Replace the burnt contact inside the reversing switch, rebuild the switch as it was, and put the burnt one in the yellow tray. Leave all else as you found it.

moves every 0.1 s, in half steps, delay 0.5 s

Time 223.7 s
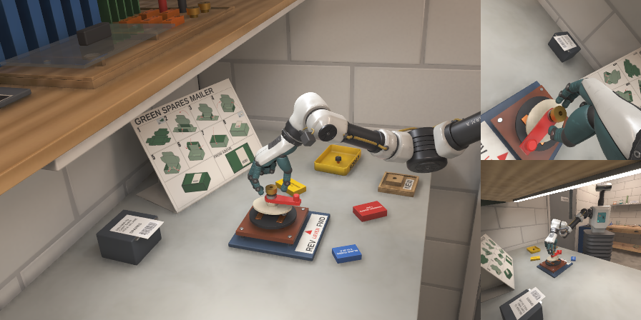C526 R509653526500600500400500503042t515518624i524575625m506576625r490540566l479539560e606638532

R482494482
R471494478
R465496484
R465496489500492500500
R468496497502484501500t500506500
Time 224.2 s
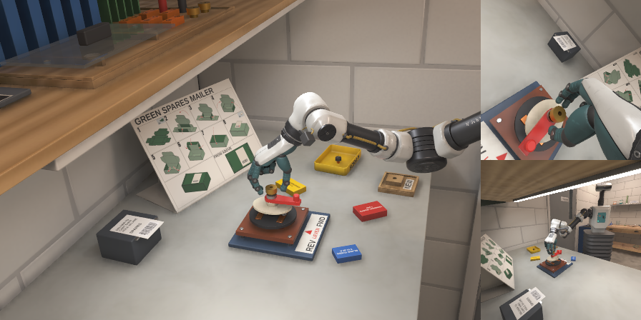C526 R508653526500600500400500503042t515518624i524575625m506576625r490540566l479539560e605638531

R474496511502478501500t498508500
R482496522502476501500t495509500
R496496529502476501500t492508499
R511498531500478500500t489503499
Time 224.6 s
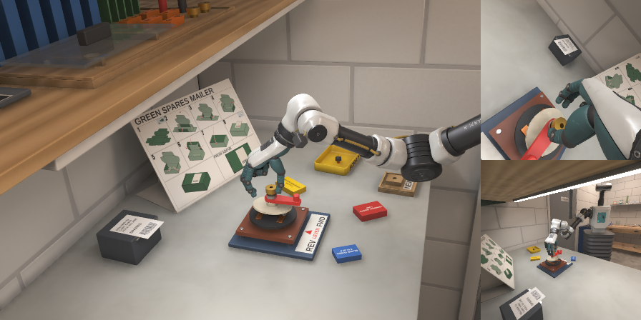C526 R502653522501600499400501501048t517512624i524575625m506576625r490540566l479539560e598639522

R526500524500478500500t490498500
R534500513500476500500t493493501
R539498495499476502500t497491501
R535496480499478502500t500491501
